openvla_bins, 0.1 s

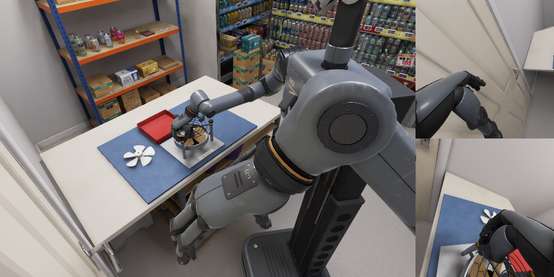R -125 -1 1219, 6 76 65, -99 13 -6, 15, tips 15 32 123, 25 63 124, 6 64 124, -13 41 58. L 24 127 359, 5 76 65, 99 -12 6, 96, tips 17 13 122, 29 -106 123, 6 -107 125, -18 -107 121. Base. Camera 946, -5 -76 -65

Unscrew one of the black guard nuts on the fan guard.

128 128 128 127 107 110 1 128 128 128 128 128 128 128 128 128 128 128 128 128 128 128 128 128 128 255 128 128 128 128 128 128 128 128 128 128 128 128 128 128 128
